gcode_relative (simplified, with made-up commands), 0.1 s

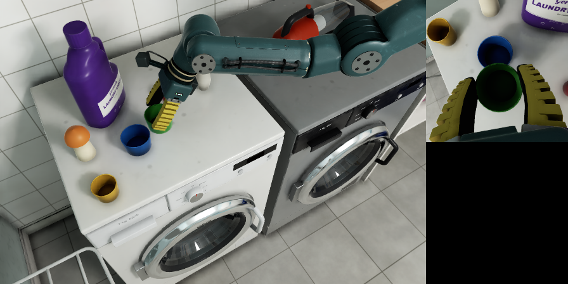R 258 442 105, 13 51 -85, 97 -24 0, 58. Base. Camera -276 578 734, 51 -28 -81, -50 -87 -1

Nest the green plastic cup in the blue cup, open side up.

G91 G1 X2.5 Y9.3 Z-0.3 A0.0 B0.0 C0.0 S55.6
